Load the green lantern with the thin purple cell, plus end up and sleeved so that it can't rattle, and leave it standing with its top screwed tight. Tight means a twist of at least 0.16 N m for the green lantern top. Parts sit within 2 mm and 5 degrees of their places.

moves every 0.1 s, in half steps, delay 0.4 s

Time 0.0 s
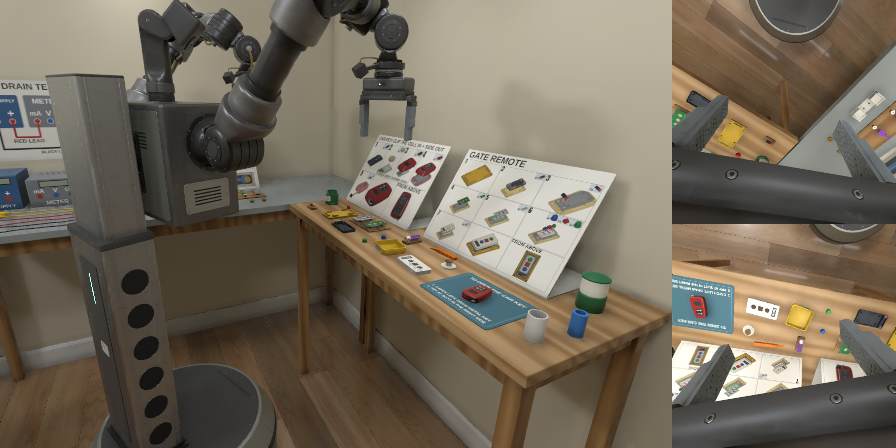C519 R532521477500600500424500565110e498451423 L440523548500600500424500565110e386447585

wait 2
R499500504502496500500
R499502508504492501500
R500504512506486501500
R501504516508480501500e516514490
R501504520510476502500e520520489
R500506526514470500500e523526485
R499508532516464501500e523530482
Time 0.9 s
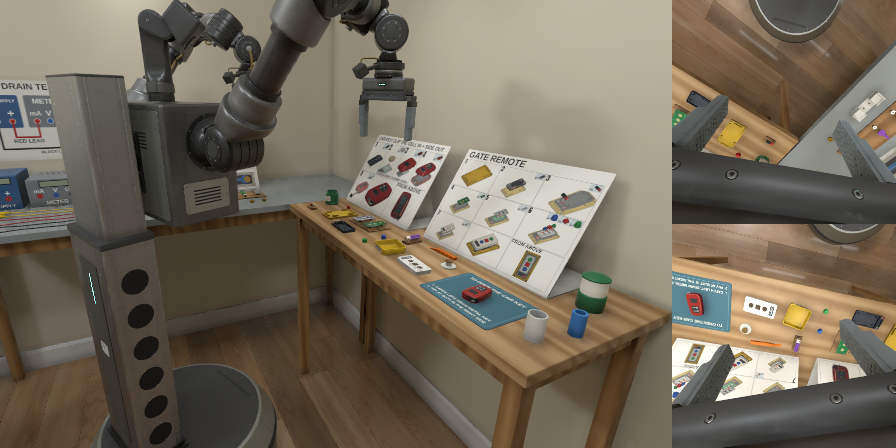C519 R532521478500600502421498561110e498452422 L440523548500600500424500565110e386447585

R498506536520458499500e528534480
R497502540525454498500e530540477
R495500544527450496500e532546475
R495498546529446495500e534552475
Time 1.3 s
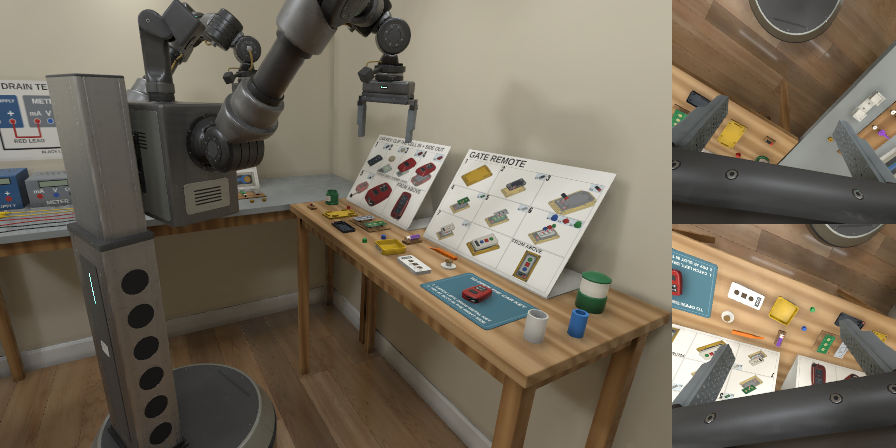C519 R532522482498600509412494547110e501455421 L440523548500600500424500565110e386447585

R494494548534442491500e537558474
R494488550538440488500e537564470
R492482549543440483500e535570469
R492476547548438479500e535580469
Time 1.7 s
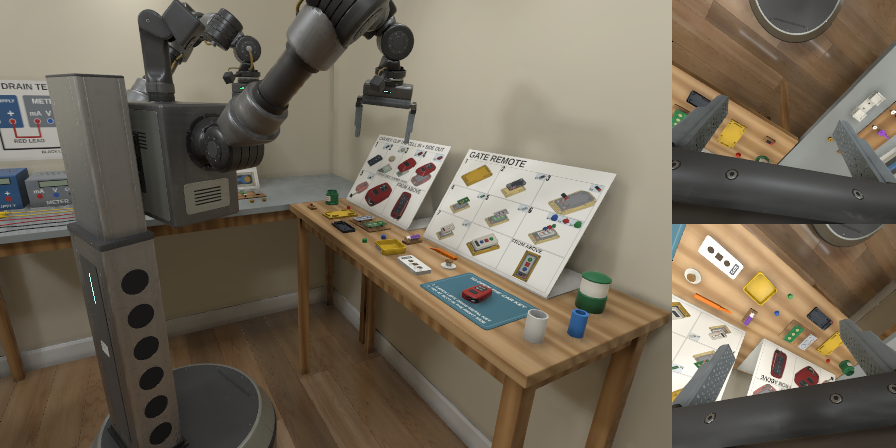C519 R532522490494597524402491515110e507462417 L440523548500600500424500565110e386447585

R493468545551438474500e535588471
R493460541556438469500e533592473
R494452536561442463500e529598472
R498444526566444458500e527606474
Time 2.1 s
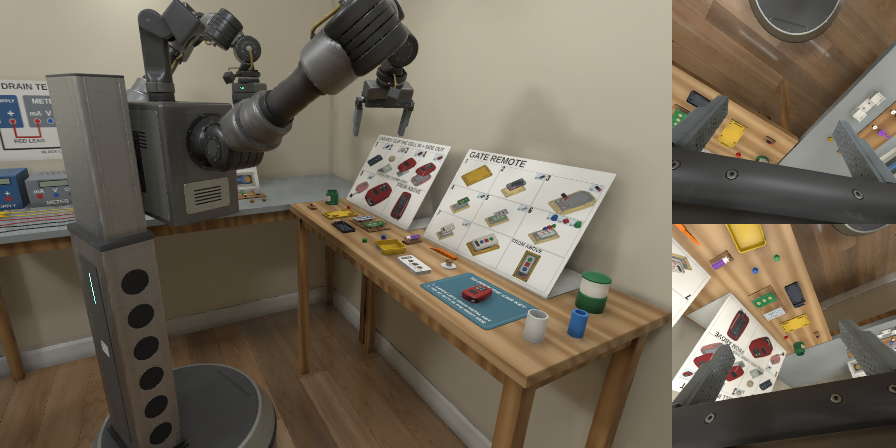C519 R530519501488587549406505468110e516478410 L440523548500600500424500565110e386447585

R502436514569450452500e521612473
R506432503572458447500e516618478
R510426489574466441500
R514428474575474437500
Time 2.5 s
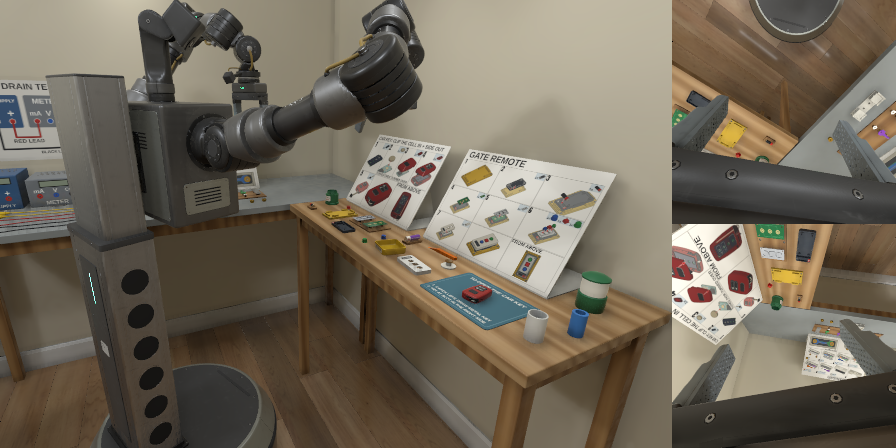C519 R529510508482565573431545443110e522497405 L440523548500600500424500565110e386447585

R516464478553488462500
R510518500518500503500
R502558525493504533500e506542511
R492572537485502544500e513538520
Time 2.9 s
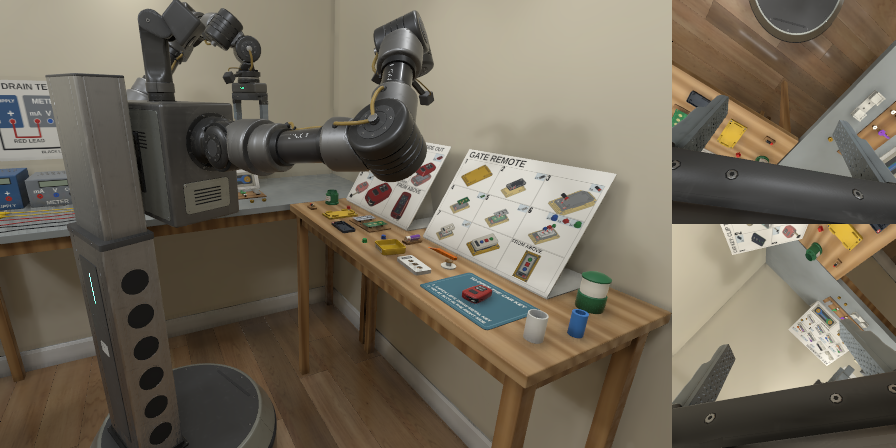C519 R531498507480536591466585459110e524514402 L440523548500600500424500565110e386447585

R485570540483500544500e519538532
R479568541481498541500e519532533
R473568544479498541500e520526536
R466566549477496539500e520526540
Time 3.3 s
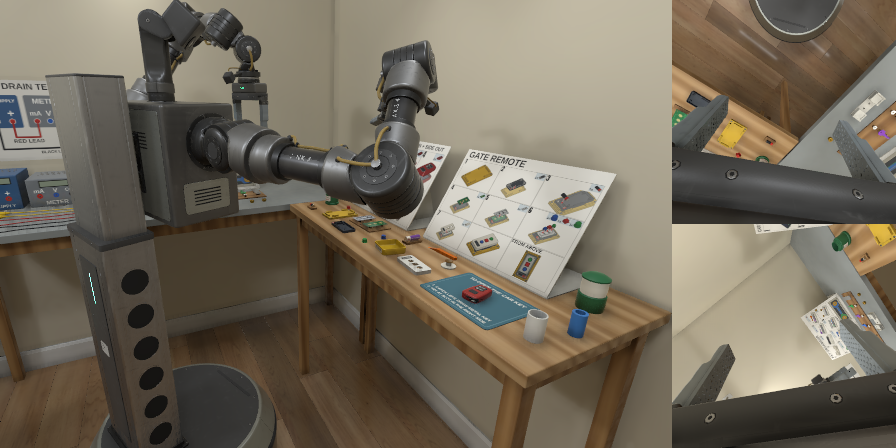C519 R532504509477524594461586468110e525532403 L439523548500600500424500565110e386447585

R459562552476496537500e525518547
R453560551474494532500e526514551
R449560550473494530500e526508553
R443558549469492527500e525500555
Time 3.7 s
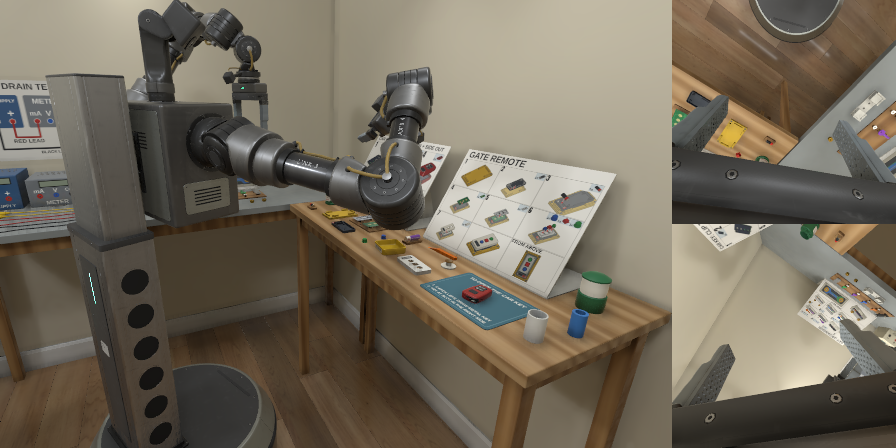C519 R528515516469528591441569458110e528537408 L440523548500600500424500565110e386447585

R440554547468492525500e525494557
R438554543466494523500e525490559
R439554537465496519500e523482556
R440552531463496514500e521476556
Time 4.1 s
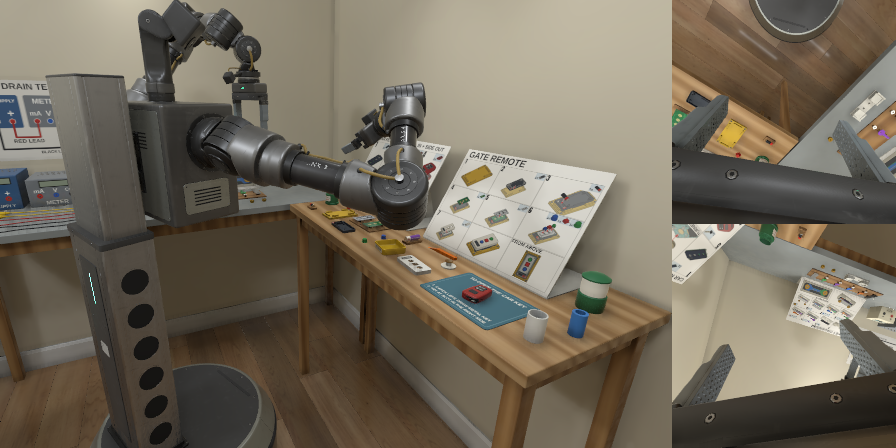C519 R518529528457537582429543444110e534540421 L440523548500600500424500565110e386447585

R443550525464496510500e520468554
R446550520463498506500e517464556
R451552512461500504500e516458553
R459550505462502500500e512456551
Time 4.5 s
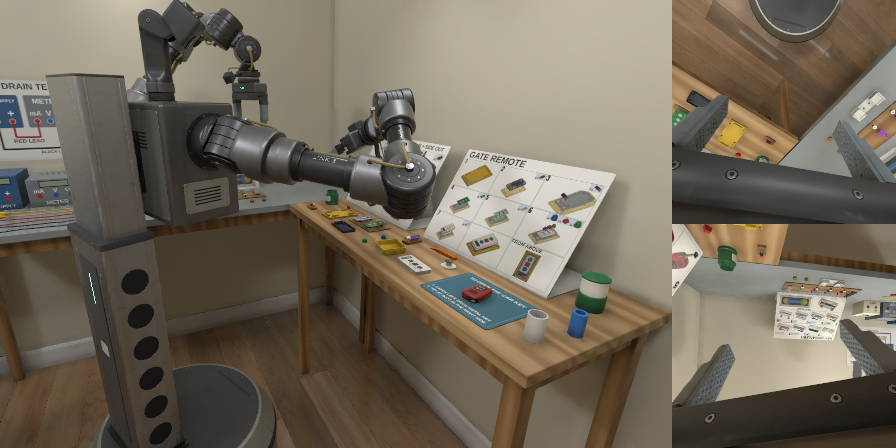C519 R506539536449549570427518434110e539537432 L440523548500600500424500565110e386447585

R466550498462506498500e511452544
R475548494462508494500e507444542
R484546487463510492500e504442537
R491542482463510488500e504442537
